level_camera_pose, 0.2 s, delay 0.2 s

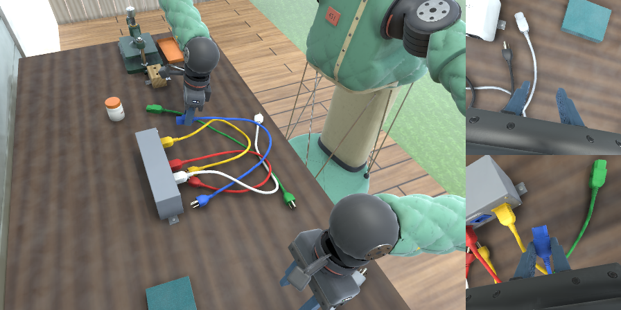R -124 633 719, -25 97 -2, -15 -2 99, 25. L 116 586 199, -31 94 -12, -38 0 93, 46. Camera 712, 1 74 67, 100 -1 0
R469658430475597498485498599025 L529646300469594488462500593046

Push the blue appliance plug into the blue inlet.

R470657409476597492465499594015
